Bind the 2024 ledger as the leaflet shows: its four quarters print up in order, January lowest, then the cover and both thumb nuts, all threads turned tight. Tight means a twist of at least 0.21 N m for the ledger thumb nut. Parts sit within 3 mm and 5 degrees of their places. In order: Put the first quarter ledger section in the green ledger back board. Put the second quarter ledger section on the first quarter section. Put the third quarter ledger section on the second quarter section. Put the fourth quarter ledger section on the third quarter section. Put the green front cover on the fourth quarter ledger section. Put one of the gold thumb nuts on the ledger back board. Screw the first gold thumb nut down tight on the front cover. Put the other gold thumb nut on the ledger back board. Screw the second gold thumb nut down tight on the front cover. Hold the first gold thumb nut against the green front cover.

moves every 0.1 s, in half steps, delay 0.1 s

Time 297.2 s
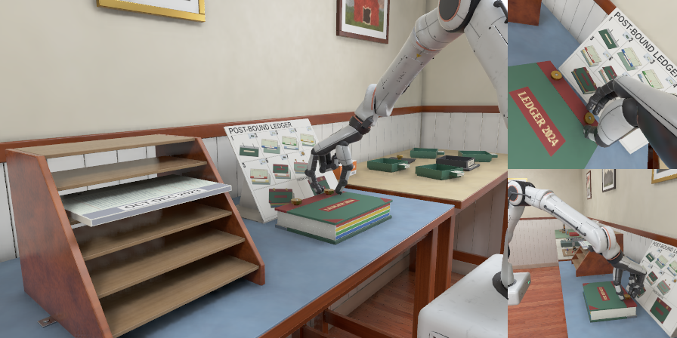C511 R557571540500600500408500540037t519538676i534597678m509595678r486559585l470556578e602463439

R500466496t502500501i500497500r500500503l500500502
R498454496502496500500t498503500r500500503l501500502
R491456489500490500500t496504500r500500503l501500502
R480474478500480500500r500499502l501500503
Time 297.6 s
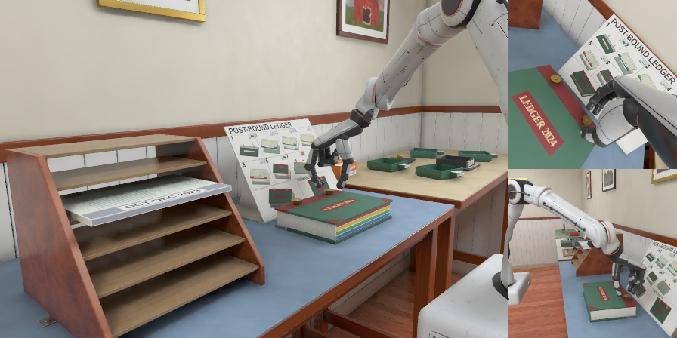C511 R557565539500600500408499539040t524535677i533596678m509595678r486558591l469556581e603461437

R471490469500472500500r500499502
R467498467498468500500t500501500l500500502
R465498465498466500500
R465500465500464500500
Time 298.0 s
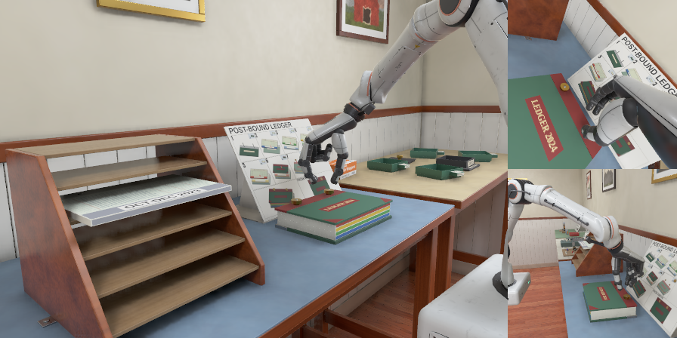C511 R551562534500600500402500521037t521537677i533595678m509595678r486557594l470556584e601461437

R465500463500464500500
R465500465498466500500
R467498465498466500500
R465500465498466500500
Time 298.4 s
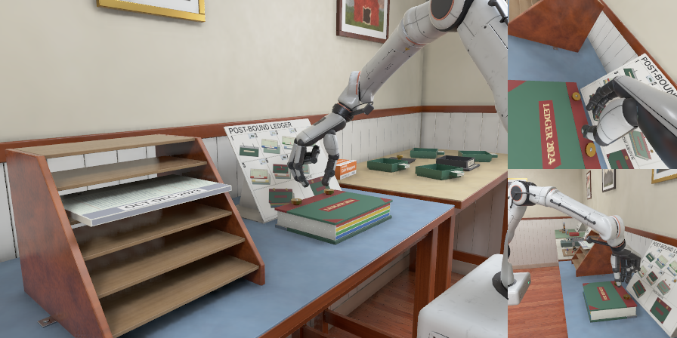C511 R543562527500600501400500494036t521538677i533595678m509595678r486557594l470556585e598463438

R465500465498466500500
R465500465498464500500
R467498465498466500500
R469500467498470500500
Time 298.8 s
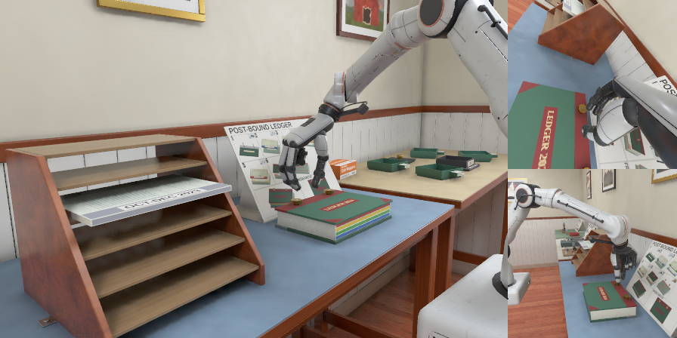C511 R536562519500600501405500468036t521538677i533595678m509595678r486557594l470556585e593465440

R474504473498474500500
R484514482498482500500
R491520489498492500500
R497512494
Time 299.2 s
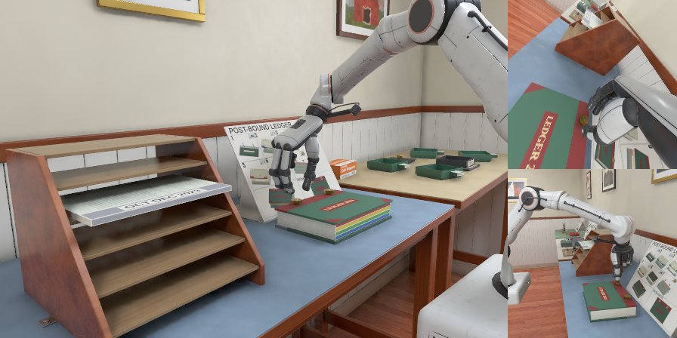C511 R530563514500600500413500450036t521538677i533595678m509595678r486557594l470556585e589468442

hold
hold
hold
hold
R502500500500498500500
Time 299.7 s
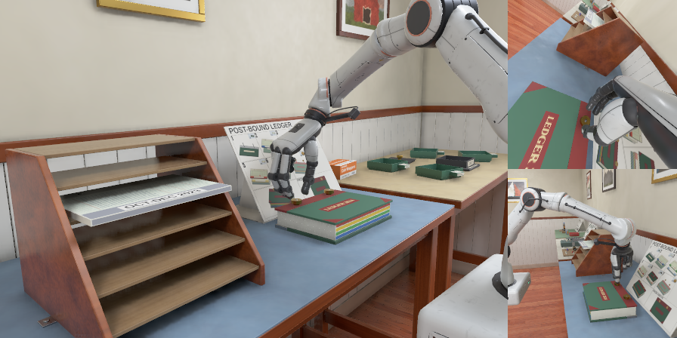C511 R530565513500600500414500449036t521538677i533595678m509595678r486557594l470556585e589469442

hold
hold
hold
R504506498t500503500i500498500m500498500
R504514500t500504499i500499500
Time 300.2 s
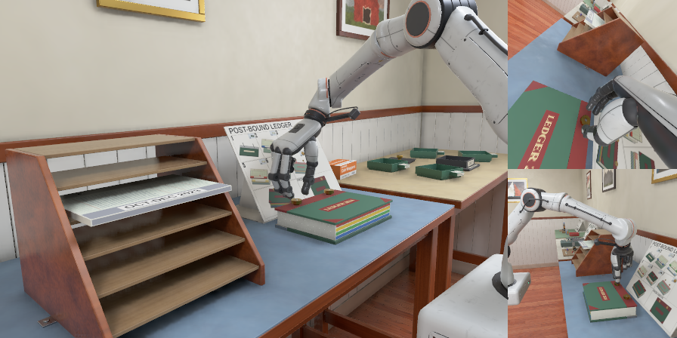C511 R530565513500600500414500449036t521538677i533595678m509595678r486557594l470556585e589469443

R504516500t501511497i500496499m500495498r500500497l501500497
R502512500t499500500i500501500m500499500r499500500l501500500
R502512498t500505499i500498500m500497499r500500499l500500499
R500512498t501509498i499496499m500496499r500501496l500501497
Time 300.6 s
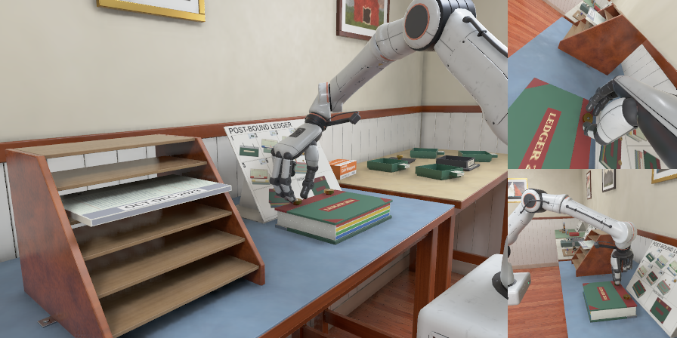C511 R530569514500600500414500449025t522545675i533593677m509591677r486557592l470556583e589470444

R500510498t500498501i500502501m500501501r500500501l500500501
R500506498t500493502i501501501
Rt499492502m500504501r500500503l500500502
Rm500501500r500500501l500500501
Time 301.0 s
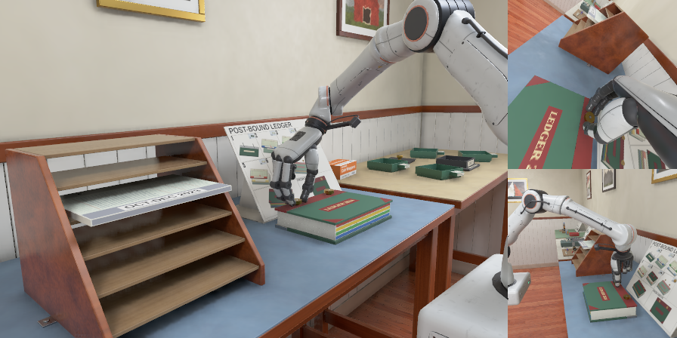C511 R530571514500600500414500449027t522544676i533593678m509592678r486557593l470556584e588471444

Rt499495501
Rt499495501
Rt500500501i500497500m500498500
R500502498500502500500t500504500i500495500m500495500
Ri500495500
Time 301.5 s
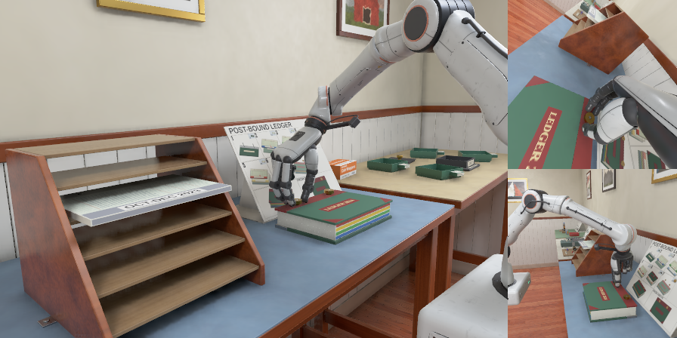C511 R530571514500600500414500449028t522542677i534591678m509592678r486557594l469556585e588471444

R498502498500502502500t500505500i500495500m500495500l501500500
R500502498500504502500t500506500i499500500m500499500
Rm500501500
R500504496500502500500t500508498i499495499m500497499r500500499
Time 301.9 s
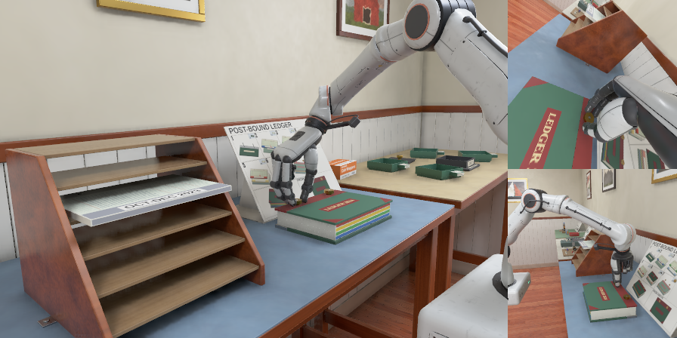C511 R530571514500600500413500451023t521544677i534589679m509588678r486557594l470556585e588470444

R500504496500502500500t502519493i498487496m499489496r500500496l500500497
R500504496500504502500t504531488i498481494m499484493l501500496
R500502498500504502500t504534487i497482494m499484493r500500496
R500502498500504502500t504534487i497482494r500500496l501501496
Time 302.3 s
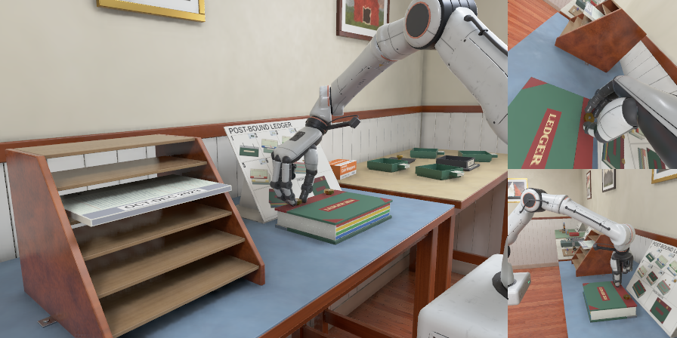C511 R530571514500600500412500453018t521546676i534586678m508585677r486557590l470556581e589470443

R500502498500508500500r500500496
R500502498500514500500r500501496l501501497
R500502498500520500500r500501496l500501497
R500502498500524502500
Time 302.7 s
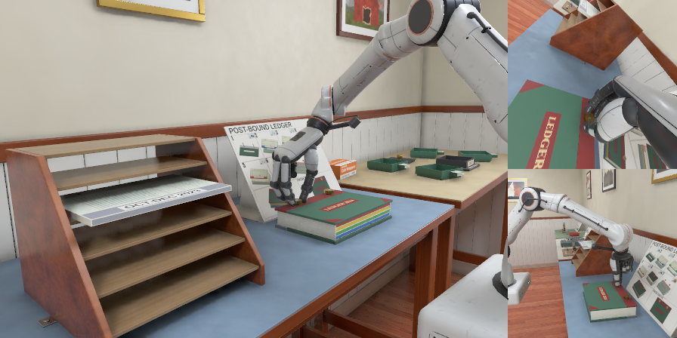C511 R530571514500600500408500460018t519546676i534585678m508585677r486557586l470557577e589468442

R500502498502528502500t507534487r499501496l500501497
R500502498502528500500
R500500500500528500500t510534487r499501497l500501497
R500500500500528502500
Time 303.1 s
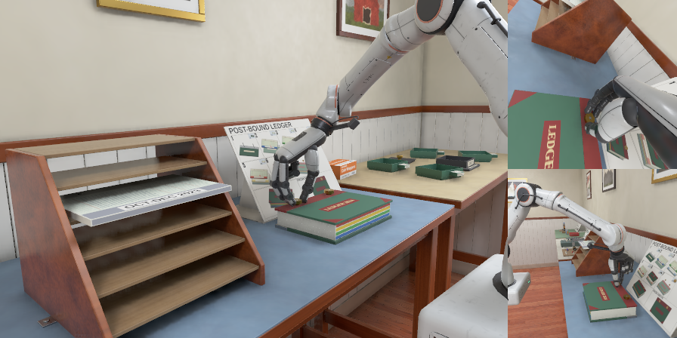C511 R530571513501600500402500478017t516547676i534584678m508586677r486558582l469558574e591464438

R500500500502530502500t512534487r500502498
R500500500502528500500
R500500500502522500500t515533487r500502499
R500500500502514500500
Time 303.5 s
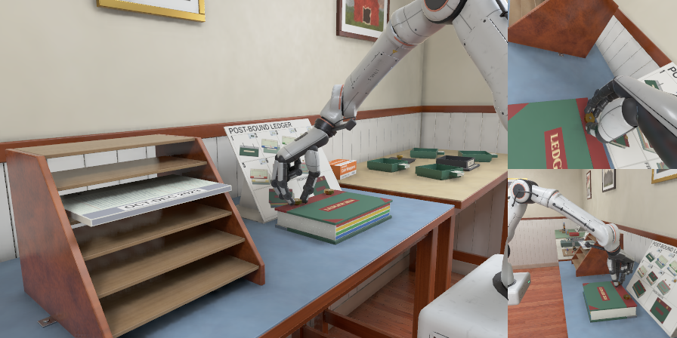C511 R530571513500600499400500499016t515548676i535584678m508586677r486560580l469559572e593459432

R500500500502512500500
R500500500502512500500t516533488m500484493
R500498498500498500500
Rt517533488
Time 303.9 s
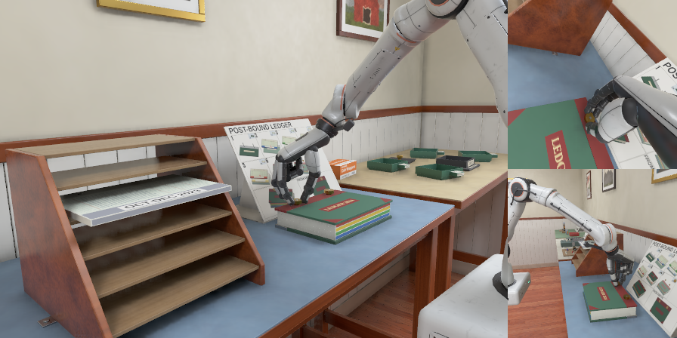C511 R530571513500600500400500504016t515547676i535584678m509586677r486560580l469559572e593458431

hold
Rt517534487i495483494
hold
Rt513526491i496487495m499488494
Rt504509498i499495498m500496498
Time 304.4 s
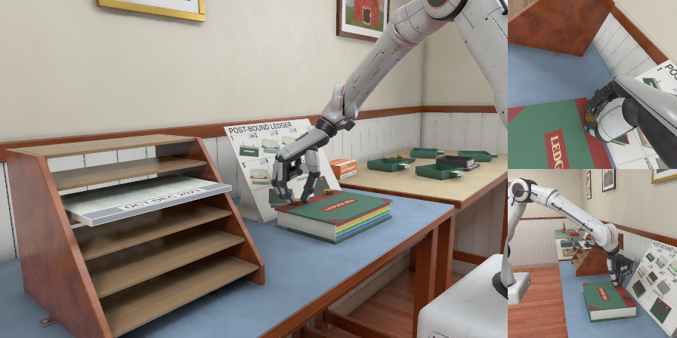C511 R530571513500600500400500501017t517547676i535584678m509586677r486560580l469559572e593459432

R500500498500500500500t500499500i501500500m500501500
Rt500499500i500501500
R502500498500502500500t501498500i500502500m500502500
Rt501498500i500503500m500502500
Rt502494500i500507500m500506500r500499502l500499502
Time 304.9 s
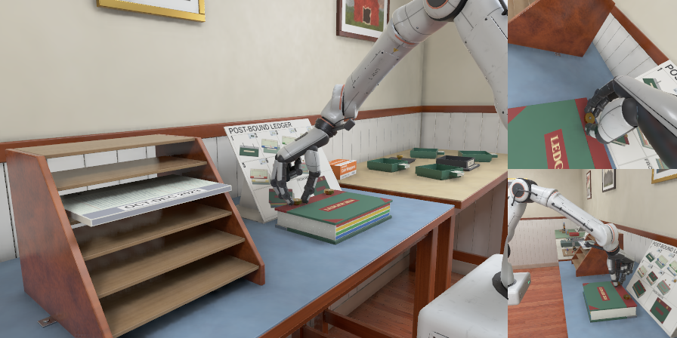C511 R530571513500600499400500501021t515545676i535586678m508588678r486560580l469559572e593459432

Rt505489500i500512500m500511500r500496504l501497504
Rt506488501i499513500r500498508l501498507
Rt506490501i498510500m500504500r500499506l501499505
R500494498t505492501i498507500m500501500r500500504l500499503
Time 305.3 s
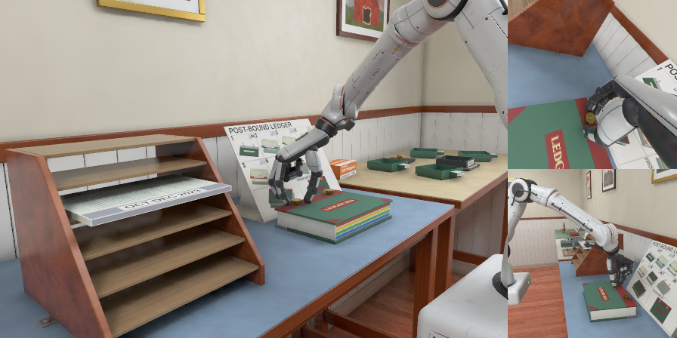C511 R530571513500600499400500501040t519536676i535597678m509598678r486557584l469556576e593459432

R500480498t504487500i499506500m500506500r500500503l500500502
R500462498t500487500i500509500m500512500r500500503l500500502
R502444500t498488500i501512500m500516500r500500503l501500502
R505434494t497492500i500510500m500513500r500500503l501500502
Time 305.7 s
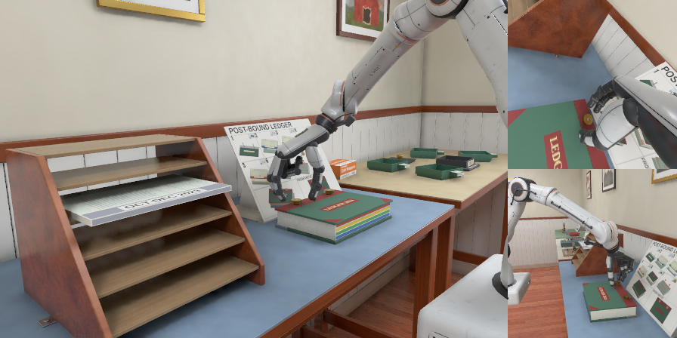C511 R530567513500600499400500501061t524523676i533607678m509604678r486557589l469556580e594458430

R513422485t498496500r500500503l501500502
R527420470r500500503l500500503
R543428454i500501500
R552436441
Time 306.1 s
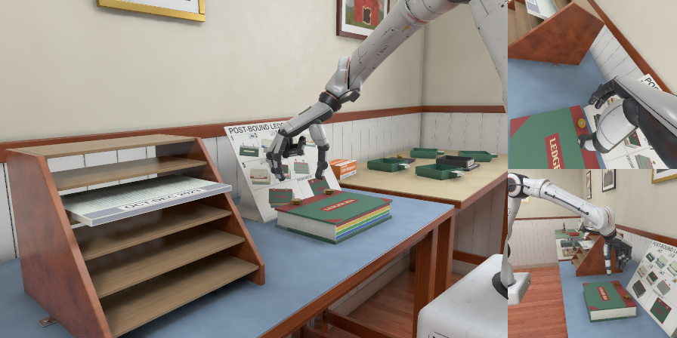C511 R533552510500600500400500501080t521515677i533616678m509617678r486557593l470556583e597452423

R554442437
R554444437l501500500
R550450442
R543456450
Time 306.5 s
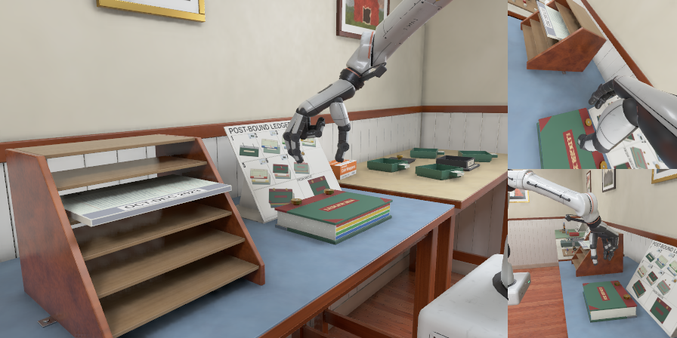C511 R544539497499600501400499502081t521515677i533617678m509617678r486557594l469556585e604445406

R534468463
R520480476
R511492489
R504498496498500498500
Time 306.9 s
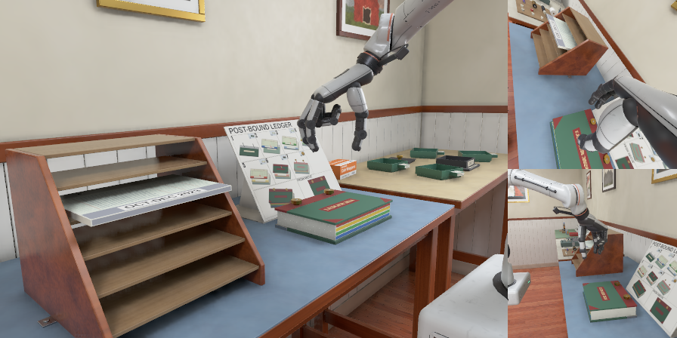C511 R551531489499600500400499501081t521515677i533617678m509617678r486557594l470556585e607442396

R500500500
hold
hold
hold
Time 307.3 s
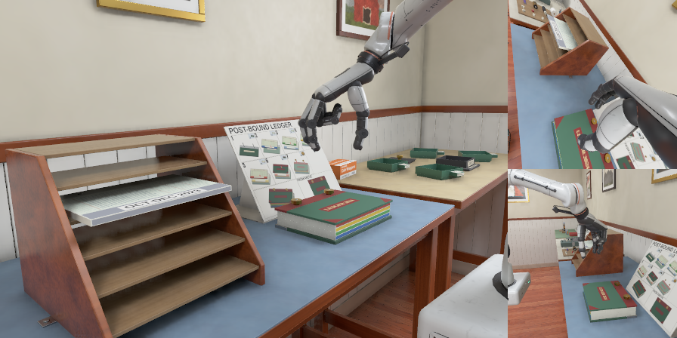C511 R551531489500600500400500502081t521515677i533617678m509617678r486557594l470556585e607442396

hold
hold
hold
hold
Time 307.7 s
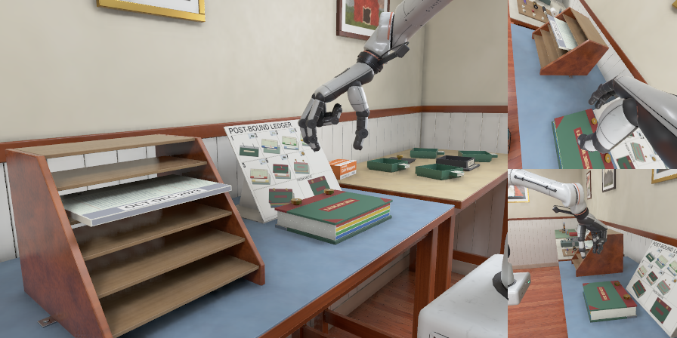C511 R551531489500600500400500502081t521515677i533617678m509617678r486557594l470556585e607442396

hold
hold
hold
hold
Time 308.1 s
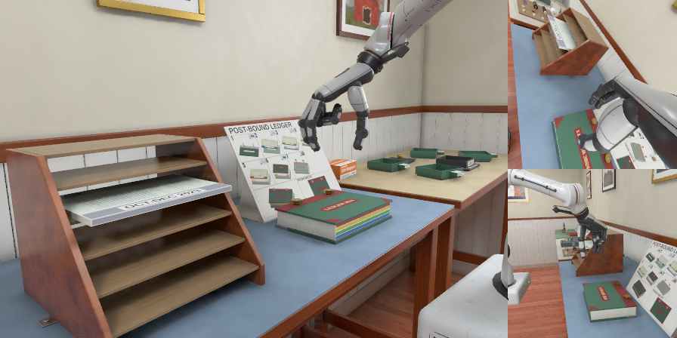C511 R551531489500600500400500502081t521515677i533617678m509617678r486557594l470556585e607442396

done
